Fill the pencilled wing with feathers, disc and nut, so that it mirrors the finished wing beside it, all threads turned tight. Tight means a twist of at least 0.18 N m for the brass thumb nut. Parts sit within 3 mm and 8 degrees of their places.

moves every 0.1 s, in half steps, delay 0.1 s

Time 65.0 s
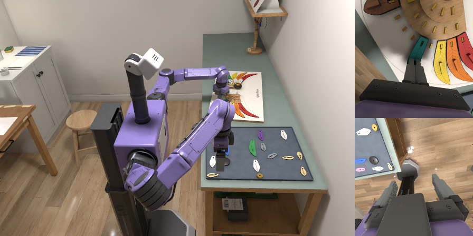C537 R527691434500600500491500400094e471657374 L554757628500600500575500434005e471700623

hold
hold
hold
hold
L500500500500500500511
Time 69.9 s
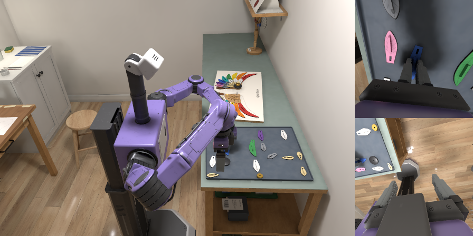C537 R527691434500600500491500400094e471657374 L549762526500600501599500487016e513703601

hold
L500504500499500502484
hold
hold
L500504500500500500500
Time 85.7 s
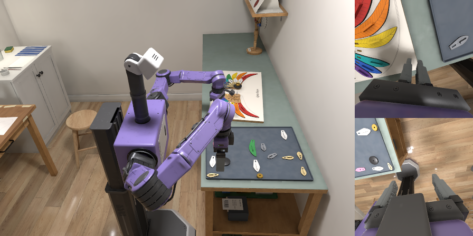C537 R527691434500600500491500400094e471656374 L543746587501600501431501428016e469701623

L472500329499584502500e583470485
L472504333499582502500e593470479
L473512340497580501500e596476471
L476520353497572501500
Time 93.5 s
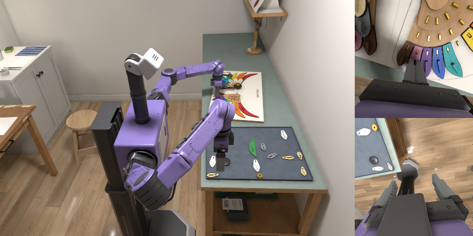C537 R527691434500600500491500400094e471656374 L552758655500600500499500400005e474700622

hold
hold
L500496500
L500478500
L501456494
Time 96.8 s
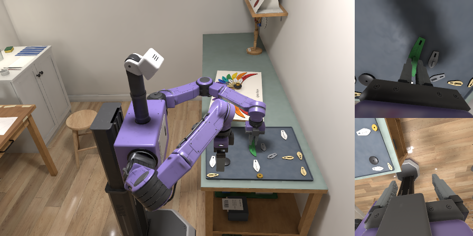C537 R527691434500600500491500400094e471656374 L584756524500600500599500489016e525698584

hold
hold
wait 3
L499510502
L499520502
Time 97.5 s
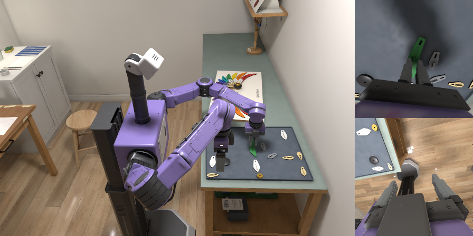C537 R527691434500600500491500400094e471657374 L584756524500600500599500489016e525699584

L499526502
L500524500
L500522500
L500518500
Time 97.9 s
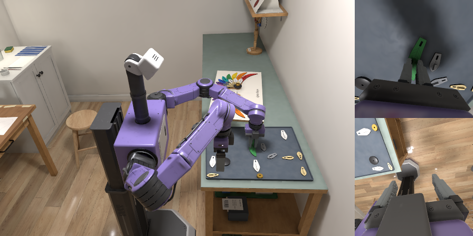C537 R527691434500600500491500400094e471657374 L584760525500600500599500489016e525701584

L500512500
hold
hold
L500502500
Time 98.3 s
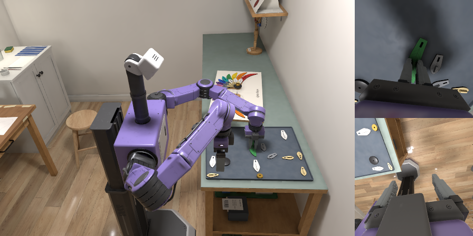C537 R527691434500600500491500400094e471656374 L584762525500600500599500489016e525701584

hold
hold
L500502500500500500484
hold
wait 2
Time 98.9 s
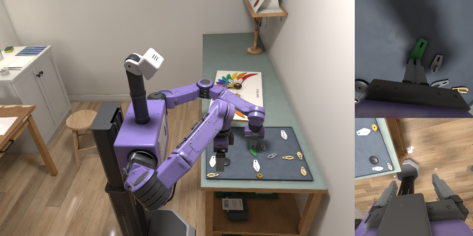C537 R527691434500600500491500400094e471657374 L584762525500600500599500489005e525701584

L500492500
L500472500
L496444513
L491420536500504500500
L481414571500506500500
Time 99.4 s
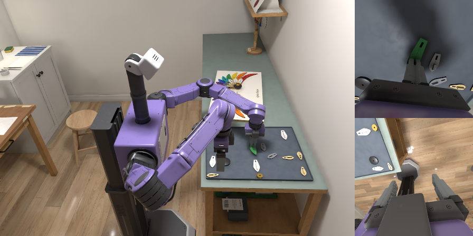C537 R527691434500600500491500400094e471657374 L583755526500600500599500489005e524698586

L475426606500510500500
L467448631500514500500
L464470647499516502500
L463484653499516502500
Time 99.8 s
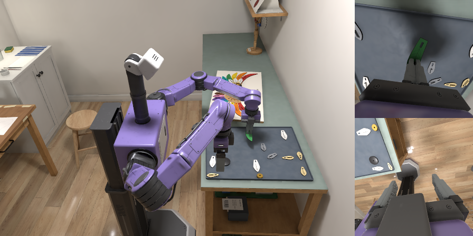C537 R527691434500600500491500400094e471657374 L579745547501600500598499481005e515693598

L461494657499516502500
L461498657502518501500
L461500657502518501500
L461500657502518501500
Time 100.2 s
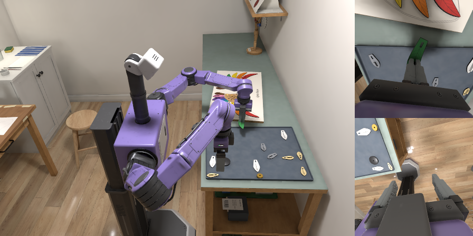C537 R527691434500600500491500400094e471657374 L573745571500600500596500472005e501693611

L461500657502516501500
L461502657500516500500
L461502657500516500500
L461508652500516500500
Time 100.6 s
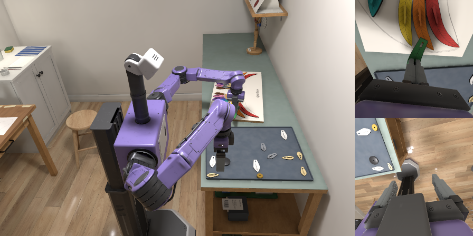C537 R527691434500600500491500400094e471657374 L567745596500600499593499464005e488695618

L466514643502516501500
L468524629502514501500
L472530611502512501500
L478538587502510501500
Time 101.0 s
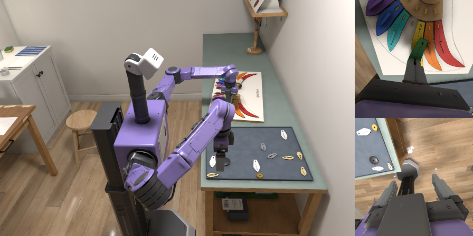C537 R527691434500600500491500400094e471657374 L563748613500600500590500457005e480698621

L484544561
L491544538
L495538520
L498528508
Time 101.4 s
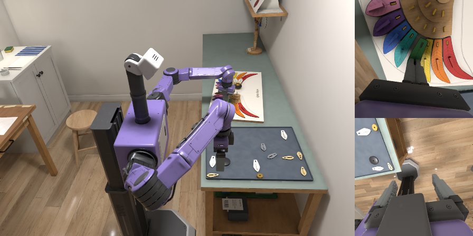C537 R527691434500600500491500400094e471657374 L561754621500600500589500455005e477699622

hold
hold
L500502500
hold
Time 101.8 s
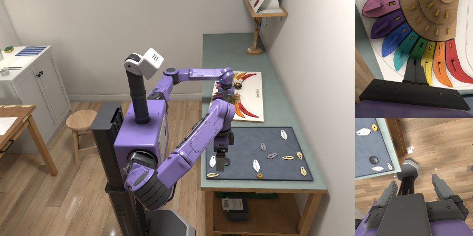C537 R527691434500600500491500400094e471657374 L561756622500600500589500455005e477699622

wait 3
L500504500
L500508500
L500512500
L500512500
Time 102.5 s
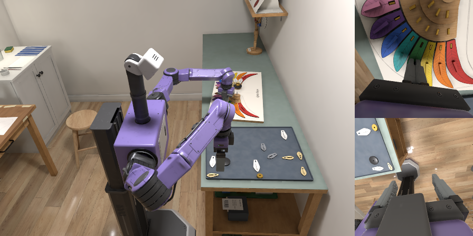C537 R527691434500600500491500400094e471657374 L561757622500600500589500455005e477699622

hold
hold
hold
hold
L500500500500500500511
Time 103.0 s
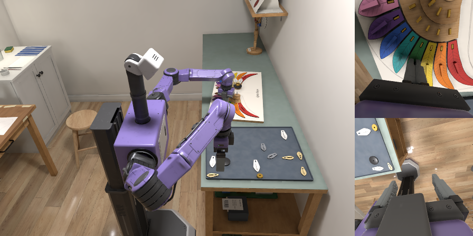C537 R527691434500600500491500400094e471657374 L561758622500600500589500455005e477699622

hold
hold
hold
L498488499
L498468499
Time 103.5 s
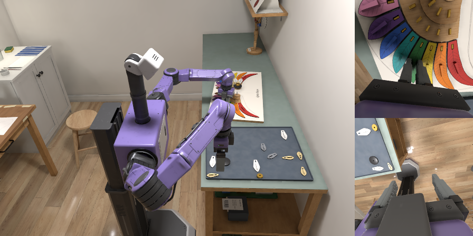C537 R527691434500600500491500400094e471657374 L561758622500600500589500455016e477699622

L506446483
L519434452500496500500
L534438412500490500500
L545452380500486500500
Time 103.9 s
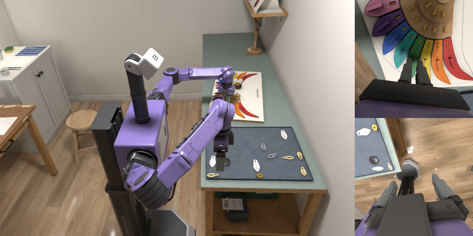C537 R527691434500600500491500400094e471656374 L563750616500600500590500456016e480698621

L551470358500484500500e566488479
L556484349500482500500e575486470
L556494345498482499500e585492463
L558498346498482499500e589488454
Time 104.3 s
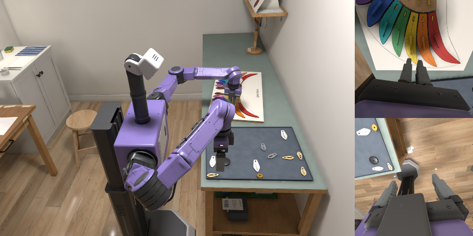C537 R527691434500600500491500400094e471657374 L570746597500600501593500464016e491695617

L557500343498482499500e593488445
L557500343500482500500e596488436
L558500344500484500500e592494429
L557500343498484499500
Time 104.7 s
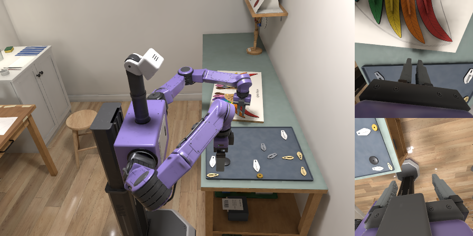C537 R527691434500600500491500400094e471657374 L579746573500600501596500473016e506693608

L556500345498482499500
L556500345498482499500
L556504349498482499500
L553510355501484498500
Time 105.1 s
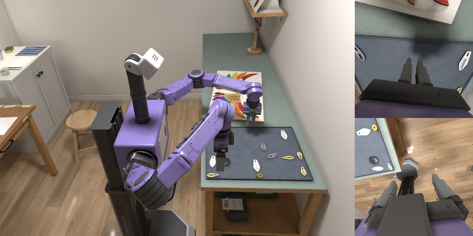C537 R527691434500600500491500400094e471656374 L588746549500600500598500482016e520693593

L548518370501486498500
L543526385501488498500
L536534408498490499500
L527542431498492499500
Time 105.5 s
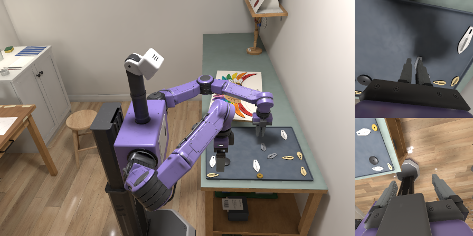C537 R527691434500600500491500400094e471656374 L595749529500600501599500490016e528695576

L517542455
L510536476
L504526491
hold
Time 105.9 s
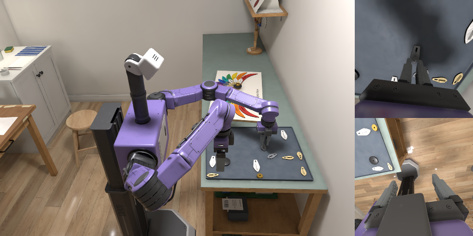C537 R527691434500600500491500400094e471656374 L598755521500600500600500493016e530698571

hold
hold
hold
hold
hold
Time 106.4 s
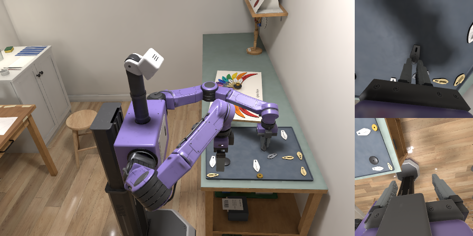C537 R527691434500600500491500400094e471657374 L598756521500600500600500493016e530698571

L500500500
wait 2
L500512500
L500522500
L502526501
L502524501
L500522500
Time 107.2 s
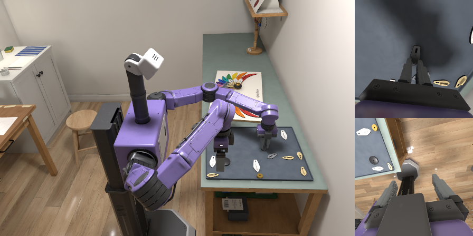C537 R527691434500600500491500400094e471657374 L598759521500600500600500493016e530700570

L500520500
hold
hold
hold
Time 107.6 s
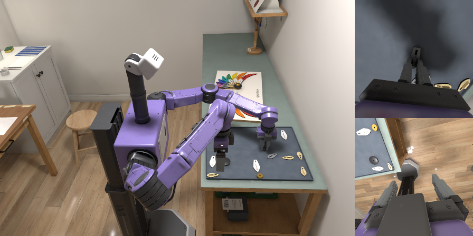C537 R527691434500600500491500400094e471657374 L598762521500600500600500493016e530701570

hold
hold
L500502500500500500484
hold
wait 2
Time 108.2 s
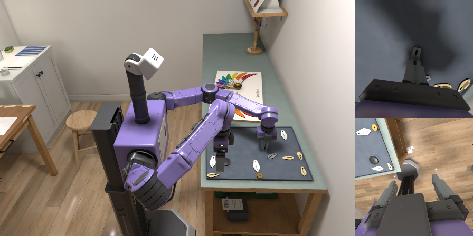C537 R527691434500600500491500400094e471657374 L598762521500600500600500493005e530701570

L500490500
L500470500
L496444513500504500500
L488420539500514500500
L479416574500526500500
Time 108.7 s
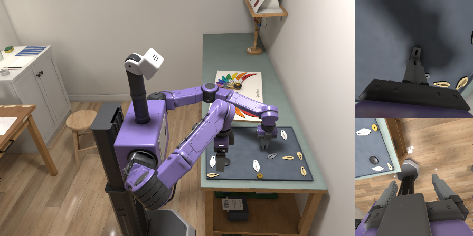C537 R527691434500600500491500400094e471657374 L598757522500600500600500492005e530698572

L470426608500540500500
L461448635500548500500
L459470649499554502500
L455486656501558503500
